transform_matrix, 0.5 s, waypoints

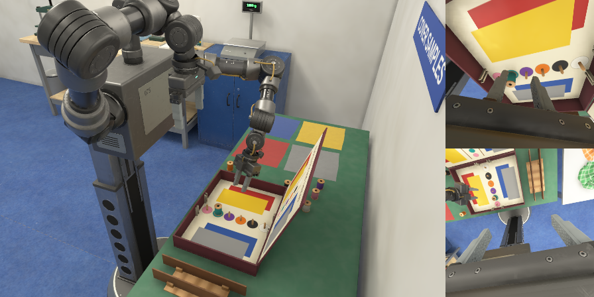R 343 -178 1363, 0 0 -100, 0 -100 0, 110. L 405 100 911, -17 -31 -93, 85 -53 2, 42. Base. Camera 699 -841 1752, -30 77 -56, 93 37 0
right matrix: 1.000 -0.002 0.003 0.343 -0.002 -1.000 0.003 -0.178 0.003 -0.003 -1.000 1.363; gripper: 0.110
left matrix: 0.498 0.850 -0.173 0.405 0.792 -0.527 -0.310 0.100 -0.354 0.017 -0.935 0.911; gripper: 0.042
base: 0.000 0.000 0.000

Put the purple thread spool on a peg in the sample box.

right matrix: 1.000 -0.002 0.003 0.343 -0.002 -1.000 0.003 -0.178 0.003 -0.003 -1.000 1.362
left matrix: -0.019 0.999 0.035 0.485 0.927 0.030 -0.375 0.198 -0.375 0.026 -0.927 0.912
